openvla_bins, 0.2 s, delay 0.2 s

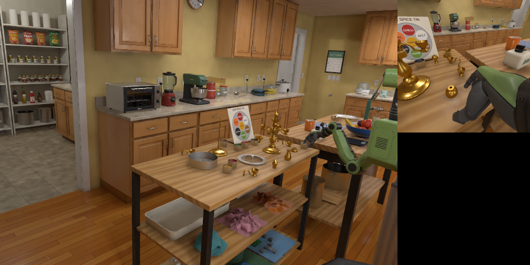R 760 81 2029, -59 79 18, -6 -26 96, 44, tips 15 6 124, 15 87 125, 6 44 74, -10 40 66. Base. Camera 640, 5 -96 -26

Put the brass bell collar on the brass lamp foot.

110 130 142 127 125 127 117 128 128 128 128 128 128 128 128 128 128 128 128 128 128 128
